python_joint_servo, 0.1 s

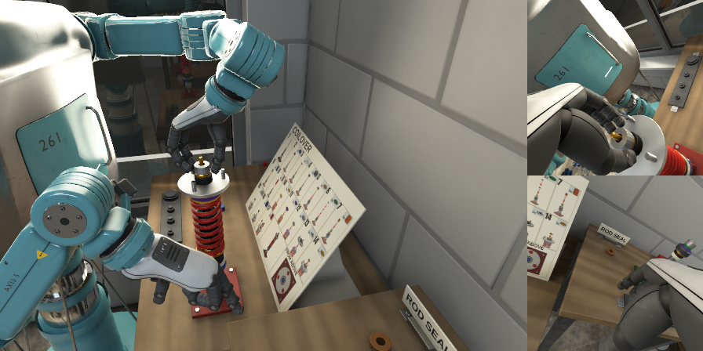R joints 17 17 -5 134 17 -102 23, 439 -220 920, 0 14 -99, 100 -4 0, 72, tips 15 -12 123, 16 105 124, 6 44 74. L joints 100 -3 -89 64 125 -110 -115, 399 -19 1034, 0 0 -100, 99 -16 0, 33, tips 16 -22 124, 24 -70 125, 6 -71 125. Torso joints 303. Base. Camera 573 -535 1329, -10 85 -51, 99 12 0
right.servo_j([0.288, 0.289, -0.085, 2.330, 0.298, -1.774, 0.401])
right.gripper.move(0.072)
right.move_thumb(0.015, -0.012, 0.123)
right.move_index(0.016, 0.105, 0.124)
right.move_middle(0.006, 0.044, 0.074)
left.servo_j([1.750, -0.055, -1.550, 1.116, 2.184, -1.925, -2.011])
left.gripper.move(0.033)
left.move_thumb(0.016, -0.022, 0.124)
left.move_index(0.024, -0.070, 0.125)
left.move_middle(0.006, -0.071, 0.125)
torso.move(0.303)
base.move(0.000, 0.000, 0.000)

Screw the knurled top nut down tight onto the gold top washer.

right.servo_j([0.289, 0.289, -0.086, 2.331, 0.298, -1.776, 0.402])
right.move_index(0.016, 0.106, 0.124)
left.servo_j([1.752, 0.030, -1.553, 1.191, 2.238, -1.782, -1.797])
left.move_thumb(0.015, -0.023, 0.124)
